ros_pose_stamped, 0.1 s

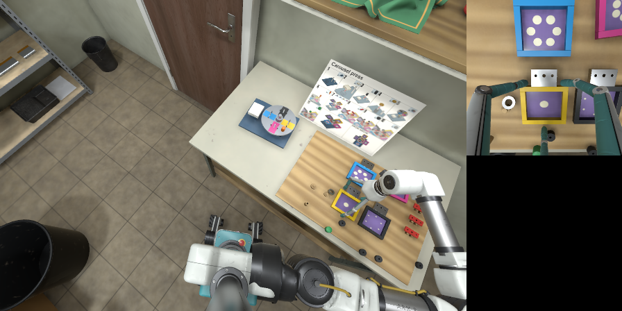R 368 -501 29, 0 0 -100, -84 -55 0, 114, tips 0 -47 199, 41 23 200, -83 48 200. Base. Camera 132 -2 959, 36 6 -93, 16 -99 -1
pose: {position: {x: 0.3682, y: -0.5013, z: 0.0288}, orientation: {x: 0.879, y: -0.477, z: 0.000, w: 0.002}}
gripper: {position: 0.1137}
thumb: {thumb_x: 0.0000, thumb_y: -0.0469, thumb_z: 0.1994}
index: {index_x: 0.0405, index_y: 0.0234, index_z: 0.2000}
middle: {middle_x: -0.0832, middle_y: 0.0480, middle_z: 0.1995}
base: {forward: 0.0000, left: 0.0000, turn_left: 0.000}

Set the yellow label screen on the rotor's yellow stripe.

pose: {position: {x: 0.3688, y: -0.5004, z: 0.0223}, orientation: {x: 0.879, y: -0.477, z: 0.000, w: 0.001}}
gripper: {position: 0.1132}
thumb: {thumb_x: 0.0000, thumb_y: -0.0466, thumb_z: 0.1994}
index: {index_x: 0.0402, index_y: 0.0231, index_z: 0.2000}
middle: {middle_x: -0.0829, middle_y: 0.0482, middle_z: 0.1997}
